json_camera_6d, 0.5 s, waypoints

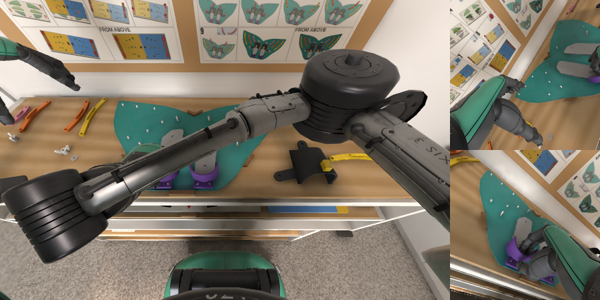R -152 59 375, 2 48 88, 11 -87 48, 17, tips 15 31 124, 23 62 126, 6 63 125, -10 41 61, -21 39 56. L -348 -96 313, 0 57 82, -53 69 -49, 96, tips 15 12 123, 21 -106 124, 4 -106 125, -13 -107 122, -28 -104 102. Base. Head 0 43. Camera 392, 0 -58 -82
{"right": {"position": [-0.152, 0.059, 0.375], "rotation": [-0.994, -0.086, 0.065, 0.106, -0.873, 0.476], "gripper": 0.017, "thumb": [0.015, 0.031, 0.124], "index": [0.023, 0.062, 0.126], "middle": [0.006, 0.063, 0.125], "ring": [-0.010, 0.041, 0.061], "little": [-0.021, 0.039, 0.056]}, "left": {"position": [-0.348, -0.096, 0.313], "rotation": [0.848, 0.436, -0.302, -0.530, 0.693, -0.488], "gripper": 0.096, "thumb": [0.015, 0.012, 0.123], "index": [0.021, -0.106, 0.124], "middle": [0.004, -0.106, 0.125], "ring": [-0.013, -0.107, 0.122], "little": [-0.028, -0.104, 0.102]}, "base": [0.000, 0.000, 0.000], "head": [0.000, 0.748]}

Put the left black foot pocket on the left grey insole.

{"right": {"position": [-0.138, 0.020, 0.336], "rotation": [-0.998, -0.055, 0.041, 0.068, -0.876, 0.478], "gripper": 0.021, "thumb": [0.015, 0.027, 0.125], "index": [0.023, 0.067, 0.126], "middle": [0.006, 0.067, 0.125], "ring": [-0.010, 0.040, 0.066], "little": [-0.021, 0.039, 0.059]}, "left": {"position": [-0.348, -0.095, 0.313], "rotation": [0.848, 0.436, -0.302, -0.530, 0.693, -0.488], "gripper": 0.096, "thumb": [0.015, 0.012, 0.123], "index": [0.021, -0.106, 0.124], "middle": [0.004, -0.106, 0.125], "ring": [-0.013, -0.107, 0.122], "little": [-0.028, -0.104, 0.102]}, "base": [0.000, 0.000, 0.000], "head": [0.000, 0.746]}
